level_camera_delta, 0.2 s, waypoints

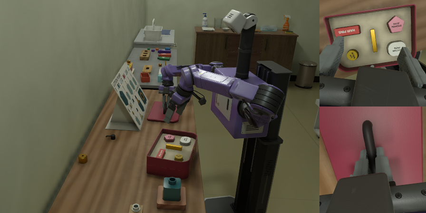R 59 786 1812, -4 96 -29, -99 0 16, 14. L 77 598 1272, -28 94 19, 54 0 84, 94. Base. Camera 1617, 1 40 92, 100 -3 0

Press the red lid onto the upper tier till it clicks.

R500490500500500500486 L500499488500500500500 B500500500
